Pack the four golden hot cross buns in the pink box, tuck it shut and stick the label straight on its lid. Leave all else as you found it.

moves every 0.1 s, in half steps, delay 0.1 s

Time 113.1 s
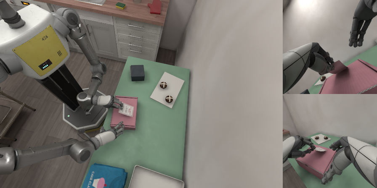C563 R466702298502576565598487512104t509490633i525612635m506612635r488613631e375612250 L475706330576564497436576503000t517458634i526446635m506444635r489454560e424717416

L483530503t497492498
L484528505t497492498
L489520504t497492497
L493508504t497492497
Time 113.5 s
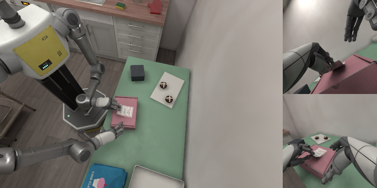C563 R466702298502576565598487512104t509490633i525612635m506612635r488613631e375612250 L472713330576565497436576503000t517458634i526446635m506444636r489454560e421719418

Lt497493497
L499498503t497493497
Lt497493497
Lt497492498
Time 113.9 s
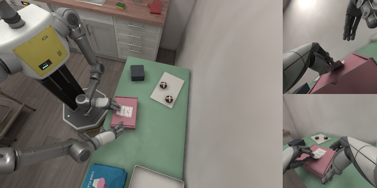C563 R466702298502576565598487512104t509490633i525612635m506612635r488613631e375612250 L471714330576565496435576503000t517458634i526446635m506444635r489454560e420719418

Lt497492498
L500498504t497492498
Lt497492498
L500498504t497492497
Lt497493497
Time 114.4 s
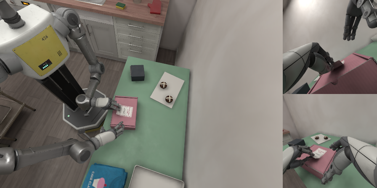C563 R466702298502576565598487512104t509490633i525612635m506612635r488613631e375612250 L471714330576565496435576503000t517458634i526446635m506444636r489454560e420719418

Lt497493497
R500498507 Lt497494498i499503499m500502499
R501502530501498497500 L499496503t499498500i500501500m500501500
R504506555500494496500 L501496502t500500501i500499500m500499500
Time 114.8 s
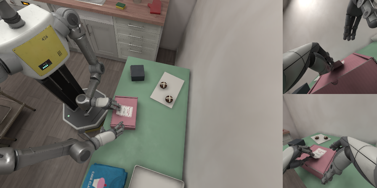C563 R466702298502576565598487512104t509490633i525612635m506612635r488613631e375612250 L471714330576565497435576503000t517458634i526446635m506444635r489454560e420719419

R506510575500490493500 L503494501t500501500
R508510586500490493500 L504496502500498500500i500499500m500499500e510496494
R506516587500492493500 L502496503t500501499i500498500m500498500
R508520578500492493500 L501494502t499503500i500497500m500496500
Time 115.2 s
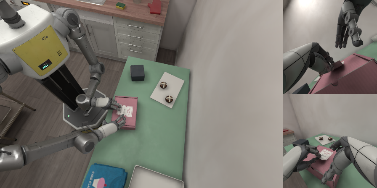C563 R467704312501575566597483518104t509490633i525612635m506612635r488613631e377620250 L472713330576565497435576503000t517459634i526445635m506443636r489454560e421719418

R508530562 L501494502499498498500t499508500i500491500m500492500r500501503
R510538545501498497500 L501496502t499509500i500491500r500502506
R512544532 L501498502t499508500r500502508
R511542526 Lr500502507
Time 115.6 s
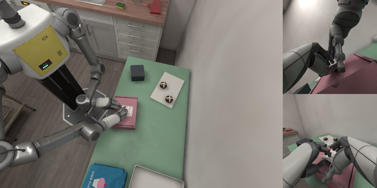C563 R469711325501575566596480522104t509490633i525612635m506612635r488613631e379633251 L472712330577564498436577502013t516466634i526437635m507435636r489455563e421718417

R507534517 Lr500501505
R504524507
R504520502 Lt500499500
R504518502
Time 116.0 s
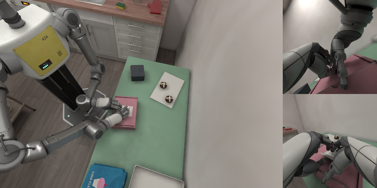C563 R471718328501575566595480522104t509490633i525612635m506612635r488613631e381641253 L472712330577564498436577502019t515470634i526434635m507434636r489457570e421718417

Lt500498500
Lt500498500
hold
Rt500501500 Lt500498500
